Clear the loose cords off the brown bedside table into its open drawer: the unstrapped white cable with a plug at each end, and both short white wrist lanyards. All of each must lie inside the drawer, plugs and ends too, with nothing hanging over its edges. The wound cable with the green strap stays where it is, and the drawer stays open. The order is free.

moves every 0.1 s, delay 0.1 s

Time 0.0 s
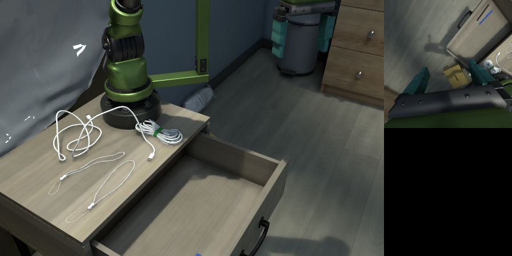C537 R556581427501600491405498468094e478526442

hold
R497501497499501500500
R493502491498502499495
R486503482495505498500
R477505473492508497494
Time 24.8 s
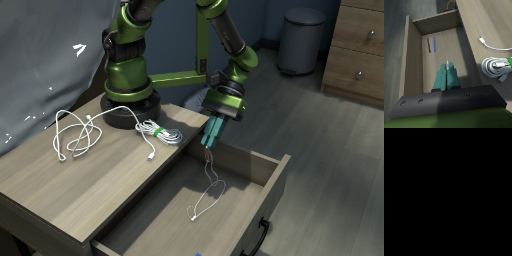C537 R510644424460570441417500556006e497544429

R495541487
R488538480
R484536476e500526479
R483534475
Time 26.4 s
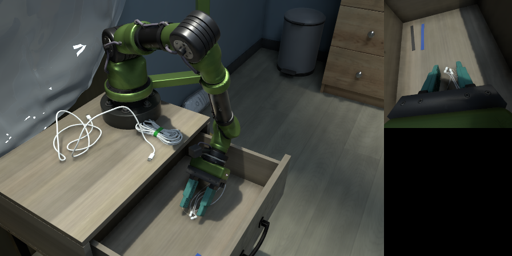C537 R499679405461571441417500556040e501567414

hold
R498492499501501499500
R497482497501502499503
R495469495502503499500e476470500
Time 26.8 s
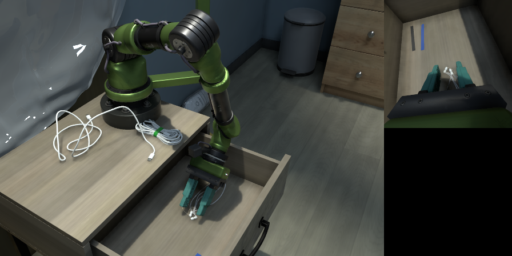C537 R499676405461571442418500557040e499563415

R493459493503505498506
R491452492503506497500
R489449493503507497508
R484450495504508497500
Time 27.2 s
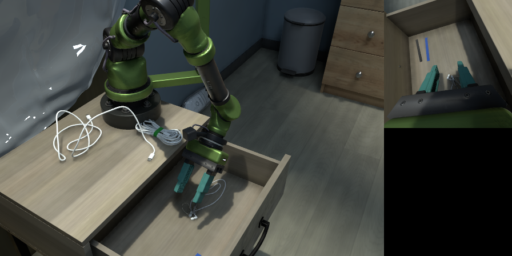C537 R495657402459575448422501563049e482543419

R479452497504509497503e456459529
R473456501503510497500
R467460504503512497503
R461466508503513497500
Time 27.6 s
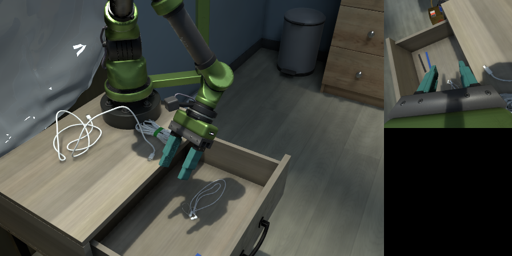C537 R485637401457580458432501573055e464526436

R457471512503513496503
R453477515504513495500
R451483517505513494500
R453487518506513492500
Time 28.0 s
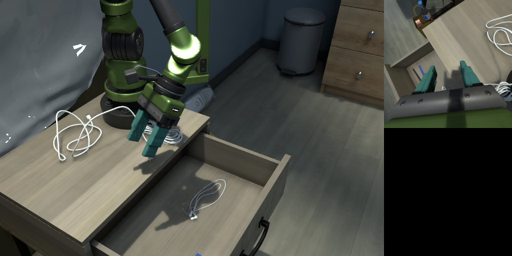C537 R466625407456585472447501585058e460517466

R456489518507512490503
R461492518508511487500
R467495517508509485500
R472497516506507485500
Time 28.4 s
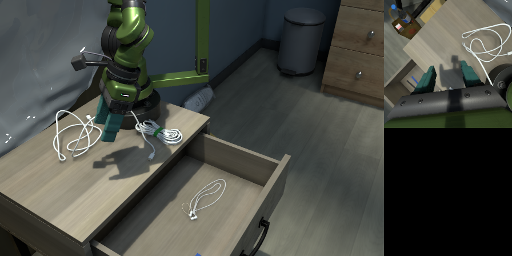C537 R447621415468594488463499593061e464518482

R475498514504506485500
R477499514504506484500
R479499513504505484500
R482499512505504485500
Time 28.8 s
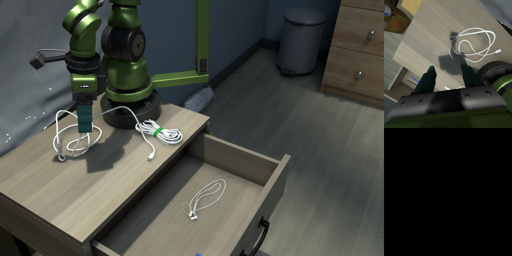C537 R436620421492600497473501596061e461518482

R484500510505503486500
R488500507503503489500
R493500505502502493500
R497500503
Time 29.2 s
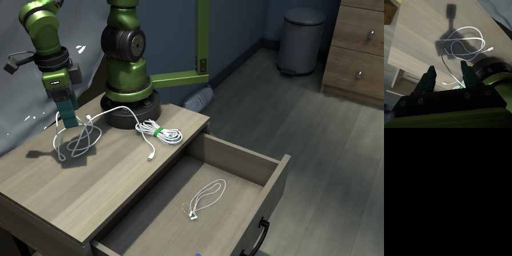C537 R430620425511599502478501598061e457517476

hold
R500500500500500500500
hold
hold
R500506498500499501500
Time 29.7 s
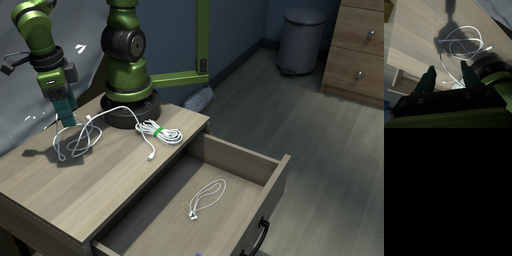C537 R430620425513599502478501598061e457517476

R500514497500499502500
R501524497500499502500
R501533497500499502500
R500538498
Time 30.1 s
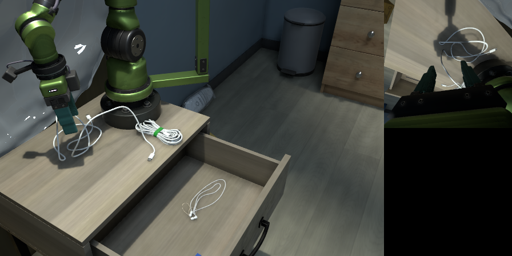C537 R430628424510599503477500597061e453517467

R500538499
R500533500
R500528501
R500519500
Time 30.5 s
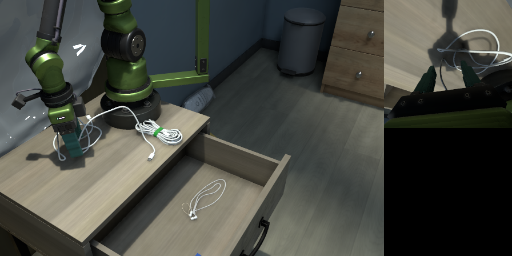C537 R430644424510599503477499597061e445520453

R500511500
R500505500
hold
hold
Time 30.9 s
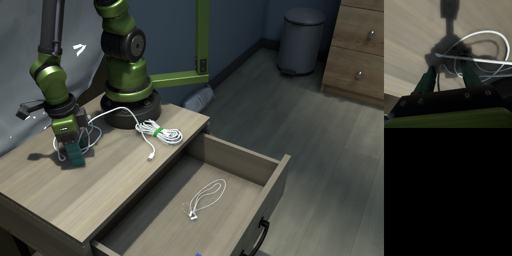C537 R430648423510600502477500597061e443521450

R500500500500500500460
R500500500500500500460
R500500500500500500460
hold
R500501500500500500460
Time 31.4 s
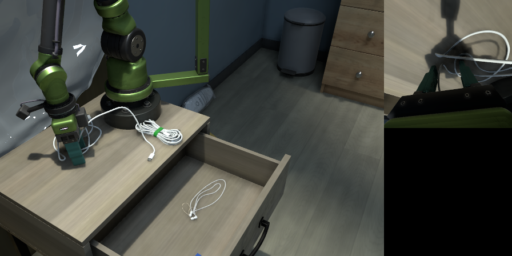C537 R430648424510600502477500597038e444521450

R500500500500500500490
R500500500500500500490
R500501500500500500490
R500501500500500500492
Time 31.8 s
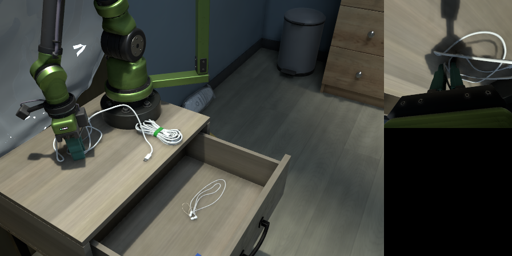C537 R430648423510600502477500597021e444521450

R500500500500500500479
hold
hold
hold
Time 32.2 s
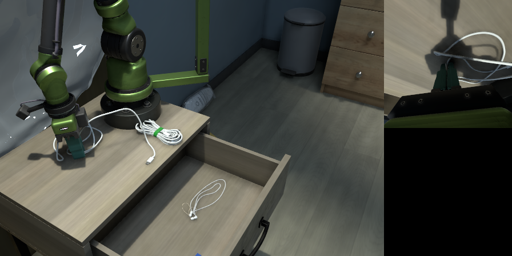C537 R430648423509600502477500597006e444521450

hold
R501495500
R501489499500499500500
R503480497499498501500
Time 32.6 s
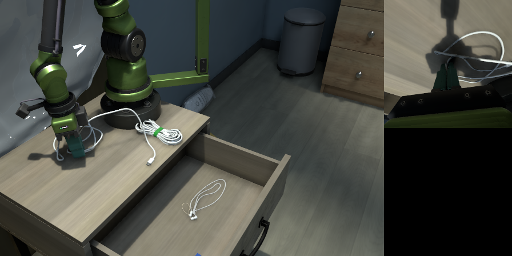C537 R430646423509600502476500597006e445520452

R505471494499498502500
R511464490498496503500
R516461484497493504500
R520460480497491506500
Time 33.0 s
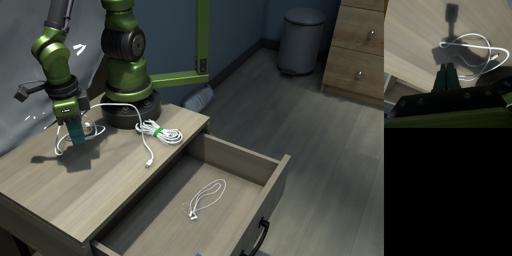C537 R435631419504600499470502595006e454517468

R524461478496490507500
R528463477495488507500
R530466477495487507500
R533469479495485509500
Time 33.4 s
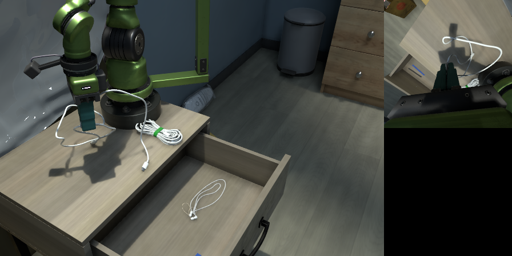C537 R446614409493599492453504588006e459517480

R537473482494483510500
R540478486494482511500
R541483490494481511500e505501507
R542488494494480511500
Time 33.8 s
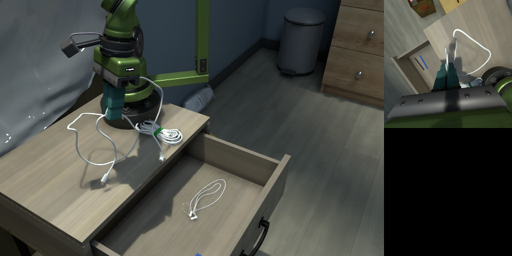C537 R464604403480596480430501572006e460518484

R542492496495480512500
R542496498495480512500
R542498500495480512500
R542500501495480512500
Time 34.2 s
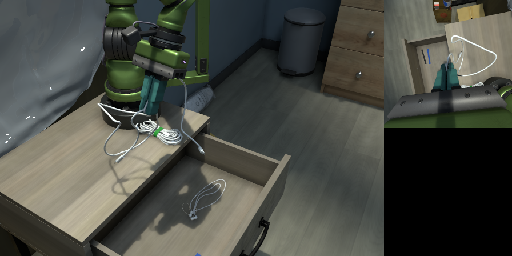C537 R482602402471589465413491548006e461517481

R542502502495480512500
R542503503496480512500
R542503504496481511500
R539503503496482510500
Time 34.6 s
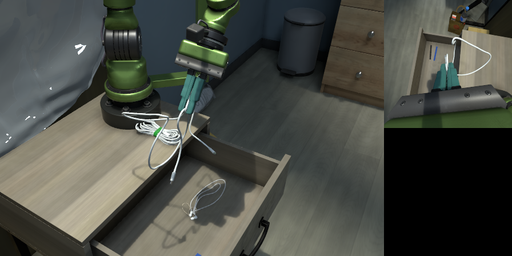C537 R501603403468580450405476521006e462517467

R534503502496485509500
R524502502497489506500
R515501501498493504500
R507500500
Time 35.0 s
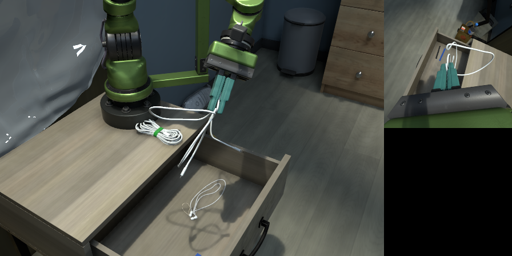C537 R512603404470575441406467506006e466519455

R502500500
hold
hold
hold
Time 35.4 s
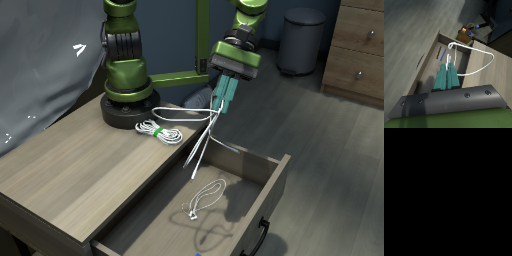C537 R513603404470574440406467506006e466519454

hold
hold
hold
hold
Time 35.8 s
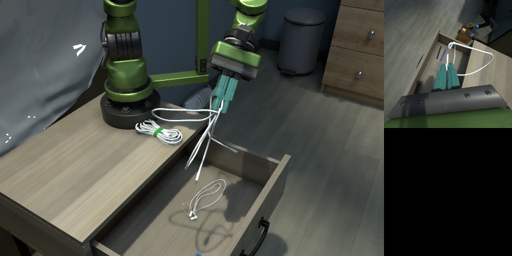C537 R513603404470574440406467506006e466519454

hold
hold
hold
hold
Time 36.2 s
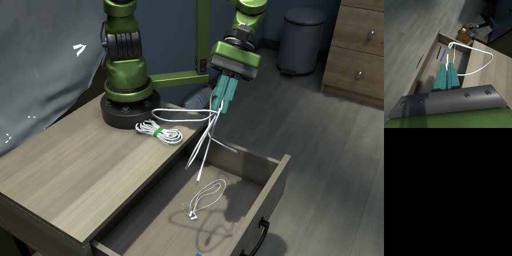C537 R513603404470574440406467506006e466519454

hold
R500505502
R501512504
R503522507500500501500
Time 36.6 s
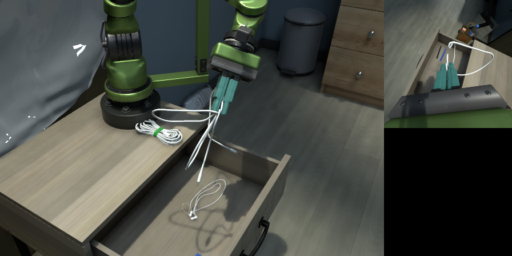C537 R513606405470574440406467506006e467520452

R505532510
R506540514501500501500e522517466
R507544515e527522466
R506546514e530525469
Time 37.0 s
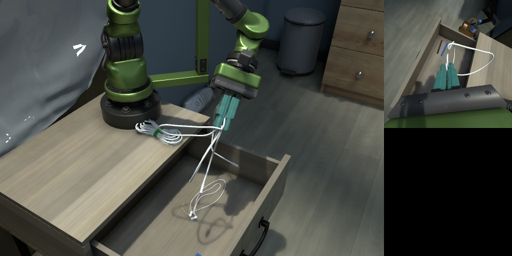C537 R515623411468574441407465506006e477527438

R505546511
R501543505501500500500
R498539499
R494535490
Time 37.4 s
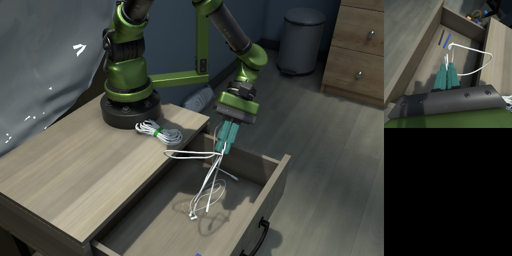C537 R516642413468574441407465506006e489539428

R491531483500500500500
R489527480e502519481
R488525478
R488524477
